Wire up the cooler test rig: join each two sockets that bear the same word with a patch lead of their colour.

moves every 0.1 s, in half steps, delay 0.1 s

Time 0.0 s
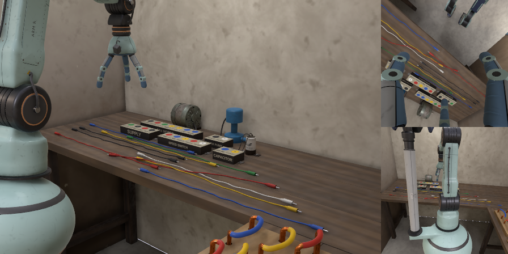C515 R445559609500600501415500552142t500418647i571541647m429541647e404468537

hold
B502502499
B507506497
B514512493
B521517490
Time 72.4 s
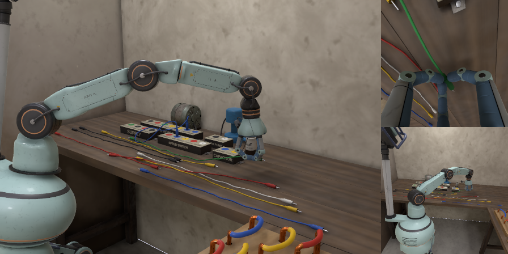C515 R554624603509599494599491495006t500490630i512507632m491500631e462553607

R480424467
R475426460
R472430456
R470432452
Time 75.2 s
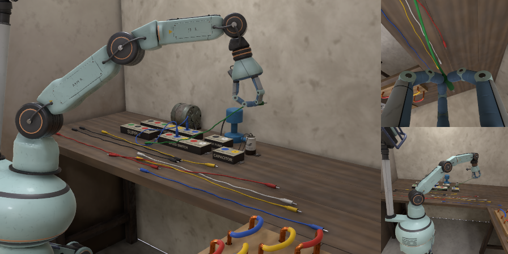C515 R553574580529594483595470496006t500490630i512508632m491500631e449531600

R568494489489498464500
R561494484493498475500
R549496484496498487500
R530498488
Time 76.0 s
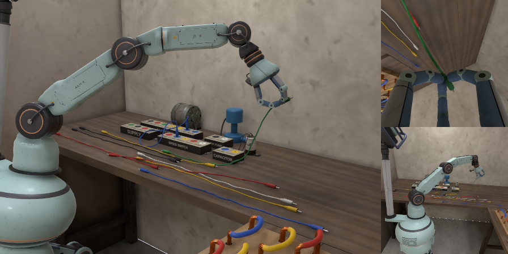C515 R571572577553582476584446502006t500490630i512508632m491500631e452535601

hold
hold
R484502516
R465504534
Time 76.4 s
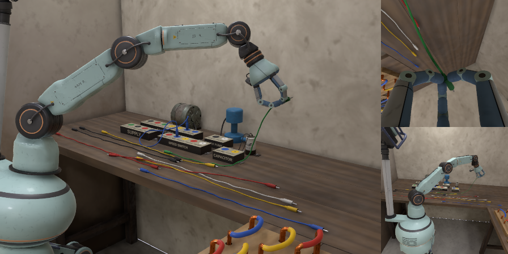C515 R571572578553581476584446502006t500490630i512508632m491500631e452535601

R445504551504498501500
R433510561508496503500
R424516568511496508500
R424520570515494510500
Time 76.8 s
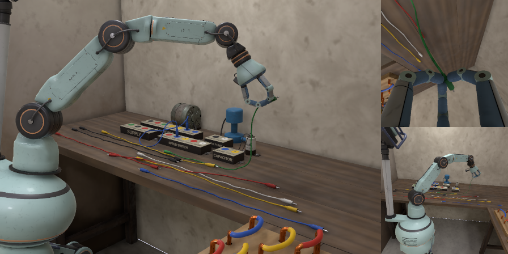C515 R560574588553582479584446501006t500490630i512508632m491500631e440521608

R423522572516494512500
R424520570516494512500
R424520570518494513500
R423522572520494515500
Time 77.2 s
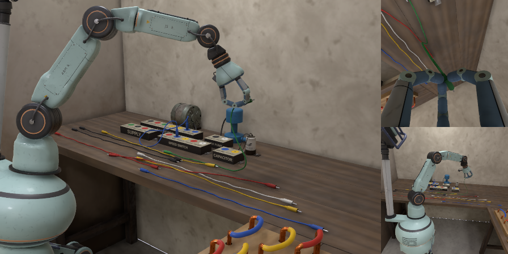C515 R543578603548587490588452499006t500490630i512508632m491500631e427511613

R423522572520492515500
R426520571520492517500
R424520570520494519500
R423522572520494519500
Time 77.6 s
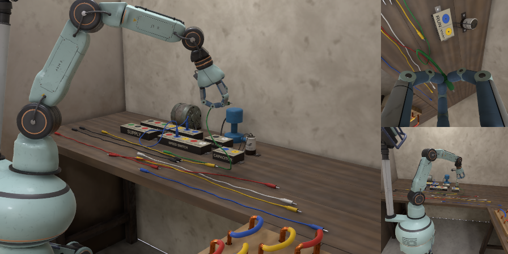C515 R526583619538592505592462498006t500490630i512508632m491500631e417506616

R426520571520492519500
R426520571519492521500
R425520573519494521500
R427522573517494521500
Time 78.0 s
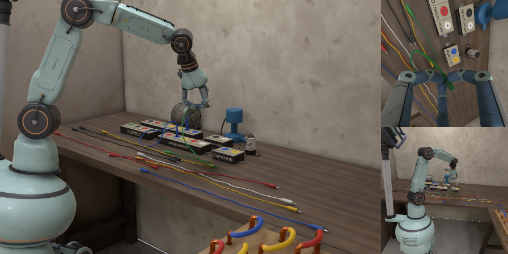C515 R508588635525595519597475498006t500490630i512508632m491500631e409503617

R425522573517494523500
R428520571517494525500
R425520573517494527500
R425520573515496524500
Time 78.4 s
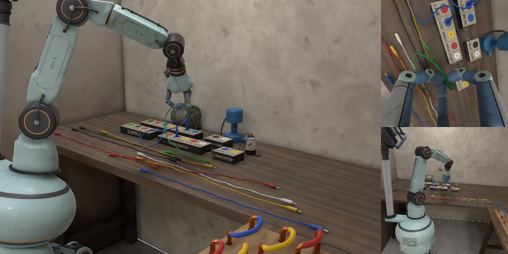C515 R491592651509594532600491500006t500490630i512508632m491500631e405502619

R427520573515496524500
R425522573515494526500
R427524573513496526500
R427522573511496526500
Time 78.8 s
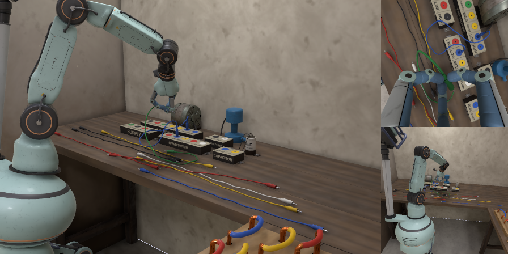C515 R474597667491591541600509503006t500490630i512508632m491500631e404502621

R425522574508496527500
R425522573509496525500
R425522573509496525500
R425522574507496525500
